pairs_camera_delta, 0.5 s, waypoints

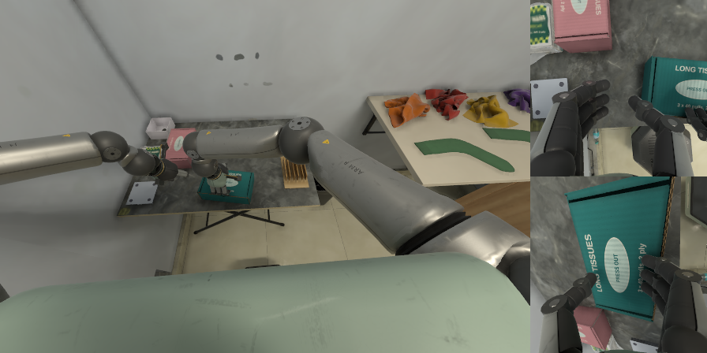R -176 21 769, 4 24 97, -11 96 -24, 64, tips 0 -42 145, 23 41 147, 0 40 147, -23 41 146. L -357 -9 719, -3 13 99, 99 11 2, 27, tips 0 24 144, 23 -21 146, 0 -21 146, -23 -22 147. Camera 754, 0 -55 -84

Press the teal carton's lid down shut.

R: position x=+30 y=-14 z=-59 rotation rx=-0.1 ry=-2.4 rz=-3.7 grip=+26 thumb thumb_x=+0 thumb_y=-13 thumb_z=+0 index index_x=+0 index_y=+13 index_z=+0 middle middle_x=+0 middle_y=+13 middle_z=+0 ring ring_x=+0 ring_y=+12 ring_z=+0 | L: position x=+0 y=+0 z=+0 grip=+39 thumb thumb_x=+0 thumb_y=+21 thumb_z=+0 index index_x=+0 index_y=-21 index_z=+0 middle middle_x=+0 middle_y=-21 middle_z=+0 ring ring_x=+0 ring_y=-20 ring_z=+0
